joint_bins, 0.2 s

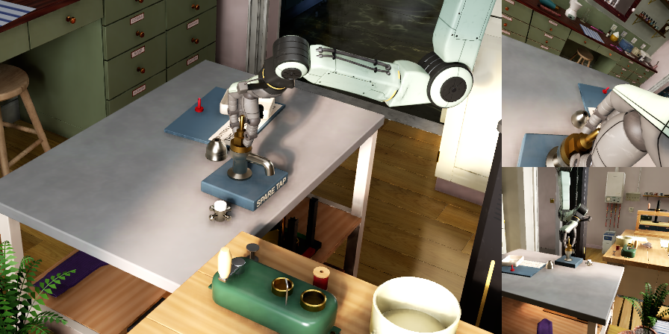R joints -54 1 107 -35 -93 69, 429 297 131, 2 5 -100, 94 -35 0, 15, tips 20 31 149, 21 79 150, 8 52 89, -13 49 80. Torso joints 830. Base. Camera -598 1517 1029, 54 -66 -52, -76 -65 5

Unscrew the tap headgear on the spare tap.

128 128 128 128 128 128 0 132 156 109 134 102 108 128 127 126 128 128 126 128 128 128 128
